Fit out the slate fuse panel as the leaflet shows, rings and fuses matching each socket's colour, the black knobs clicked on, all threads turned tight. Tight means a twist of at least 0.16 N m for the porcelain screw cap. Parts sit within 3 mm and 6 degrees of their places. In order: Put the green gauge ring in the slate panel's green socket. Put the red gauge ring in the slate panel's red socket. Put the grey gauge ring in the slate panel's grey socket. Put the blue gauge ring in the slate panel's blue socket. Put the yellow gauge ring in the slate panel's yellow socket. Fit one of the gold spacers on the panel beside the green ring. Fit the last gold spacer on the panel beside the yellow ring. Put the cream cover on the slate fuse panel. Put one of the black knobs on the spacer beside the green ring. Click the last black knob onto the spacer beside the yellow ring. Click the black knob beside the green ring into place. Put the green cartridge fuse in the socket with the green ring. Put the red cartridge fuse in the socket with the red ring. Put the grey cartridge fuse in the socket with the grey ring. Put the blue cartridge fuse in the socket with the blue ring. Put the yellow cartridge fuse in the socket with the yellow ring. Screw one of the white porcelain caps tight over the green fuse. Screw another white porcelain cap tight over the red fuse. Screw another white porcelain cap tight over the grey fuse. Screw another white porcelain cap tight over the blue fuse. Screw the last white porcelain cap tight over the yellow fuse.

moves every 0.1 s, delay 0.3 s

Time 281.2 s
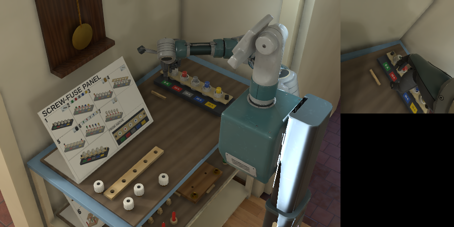C542 R499795628500600500509500600043t515518625i524576625m506576625r490540566l478539560e581747611

R496503438500480500500e495504498
R496503437499480500500i500501500e492503498
R496502437499480500500
R497503437500479500500m500501500
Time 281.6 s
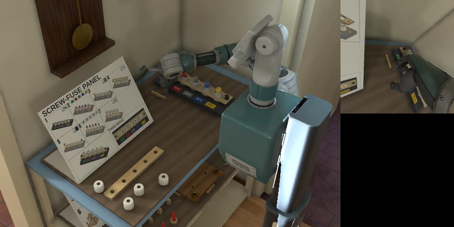C542 R497796600500600501477499597044t515517625i524576625m507576625r490540566l478539560e580750610

R496503438500479500500
R495503438499479499500t500499500i500501500e476507492
R493502439499479499500e473506491
R492502439500479500500e470506488
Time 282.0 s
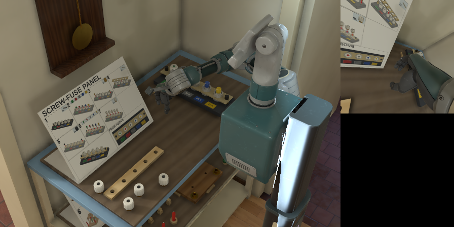C542 R496797575500600500450500587045t515517625i524577625m507577625r490540566l478539560e574753608

R490503441500479500500e469507486
R488503442500479500500m500501500e467506484
R485502445499479500500e467504482
R483502446499479500500t500499500i500501500e468503481
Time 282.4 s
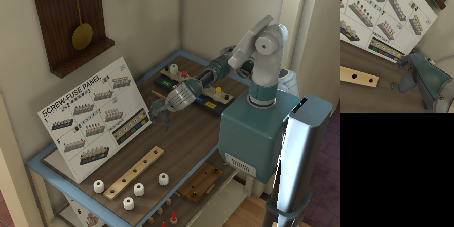C542 R493798554500600500430500571046t515517625i524577625m507577625r490540566l478539560e561755603

R479502450500479500500e469502480
R476502452500479500500e470500480
R471502456499479500500e472498480
R467502459499479500500e474497480
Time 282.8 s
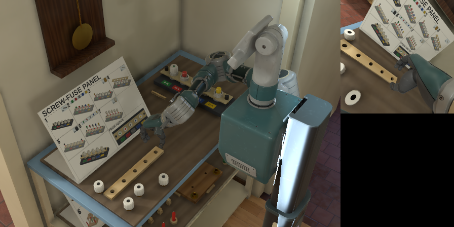C542 R486799533501600500412500548047t514516625i524578625m507578625r490540566l478539560e547757595

R462502463499479501500e476496480
R458502467499479501500e477494480
R453502472500479501500
R448503476500479501500
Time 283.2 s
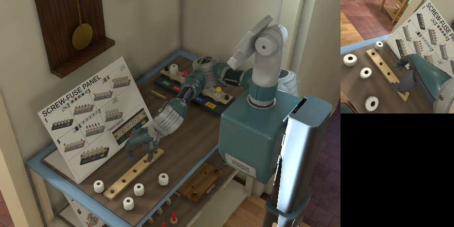C542 R471800515501600500401501517048t514516625i524578625m507578625r490540566l478539560e536756586

R444507481499480501500
R444511486499482501500
R454515493499486501500
R468517496499491501500e490502483
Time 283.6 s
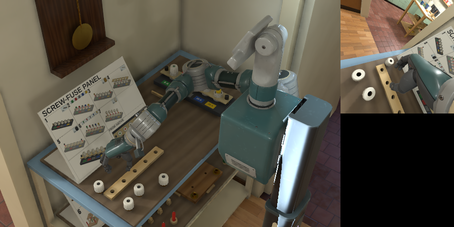C542 R454802506501600501400501491048t514516625i524578625m507578625r490540566l478539560e527753577

R484513500499496501500
hold
R500500501500500501500
hold
